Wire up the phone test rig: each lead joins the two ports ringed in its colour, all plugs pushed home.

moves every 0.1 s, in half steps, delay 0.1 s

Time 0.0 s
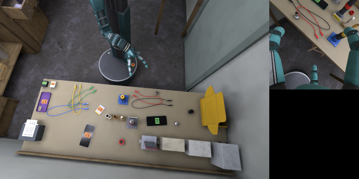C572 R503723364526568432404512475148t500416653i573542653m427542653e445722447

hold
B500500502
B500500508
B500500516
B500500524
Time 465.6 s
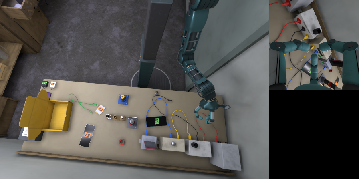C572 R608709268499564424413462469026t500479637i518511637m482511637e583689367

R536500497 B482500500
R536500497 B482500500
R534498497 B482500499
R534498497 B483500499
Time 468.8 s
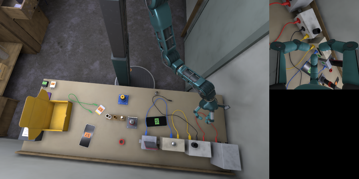C572 R607709268499564424413462469026t500479637i518511637m482511637e555678359

R516500499 B493500500
R512498500 B494500500
R510498500 B494500500
R510500500 B495500500
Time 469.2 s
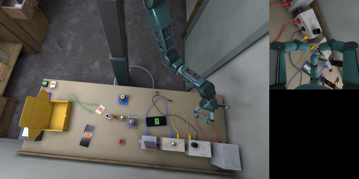C572 R608709268499564424413462469026t500479637i518511637m482511637e554676359

R508500500 B496500500
R508500498 B496500500
hold
R504500500 B498500500
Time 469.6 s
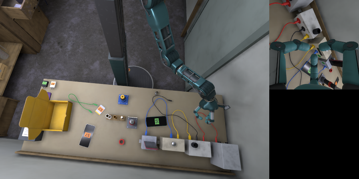C572 R608709268499564424413462469026t500479637i518511637m482511637e553675359

hold
hold
hold
R494506508498498502500
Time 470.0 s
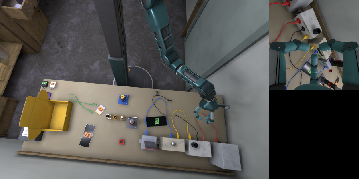C572 R608709268499564424413462469026t500479637i518511637m482511637e553675358

R485514519498492504500
R473524533496486508500
R463530541494480514500
R458534547495474518500
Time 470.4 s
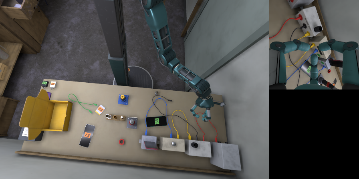C572 R604713273502563422417457464026t500479637i518511637m482511637e550679362

R460534545497470520500
R461534543499468520500
R463532541499466518500
R463530539499466518500
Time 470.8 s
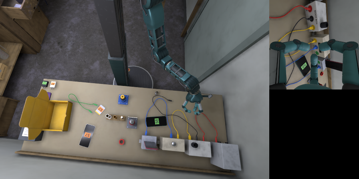C572 R595720283511562422434446448026t500479637i518511637m482511637e541686371

R465528539501468518500
R465528537501468518500
R467528537503466516500
R465530539504464514500
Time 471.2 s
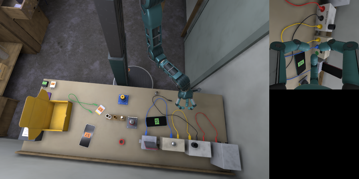C572 R588726291522563426457438434026t500479637i518511637m482511637e535690377

R465530539506464512500
R463530539506464510500
R461532541508466510500
R461536543512466508500
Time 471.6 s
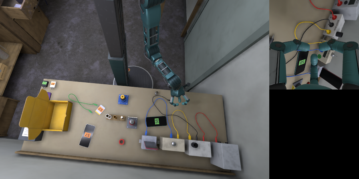C572 R580733300536569437482439423026t500479637i518511637m482511637e529692382

R461538543514466506500
R460544545518468501500
R458550545524470501500
R467554537530478501500
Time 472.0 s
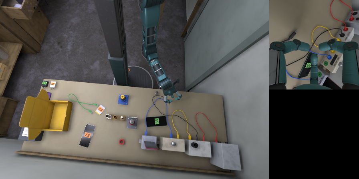C572 R572742310547576455503448415026t500479637i518511637m482511637e526693384

R481558525532484501500
R494552510528490503500
R504540500524496505500
R506524496518500505500
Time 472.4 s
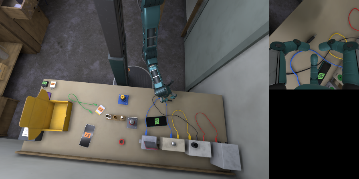C572 R569754315550584478514467406026t500479637i518511637m482511637e526691376

R504512498512500506500
R502504500
hold
R500500500
